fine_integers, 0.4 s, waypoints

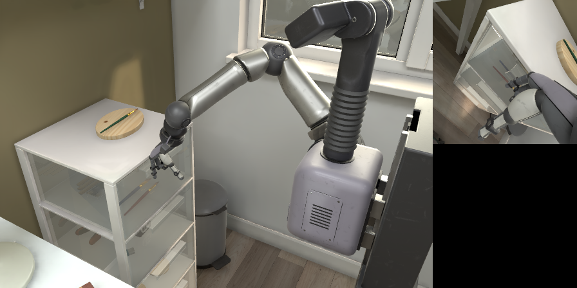R 484 14 181, -29 0 -96, 96 0 -29, 59, tips 13 -11 103, 13 86 105, 5 36 62, -8 33 56. Camera -49 700 802, 41 -75 -51, -87 -49 1
48373,1397,18109,-20654,-20662,3076,5908,1272,-1074,10284,1270,8567,10494,547,3621,6227,-841,3344,5562

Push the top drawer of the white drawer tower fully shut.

46628,1419,18371,-20591,-20538,3282,6331,1260,-1096,10378,1392,9623,10074,548,3622,6237,-841,3346,5490
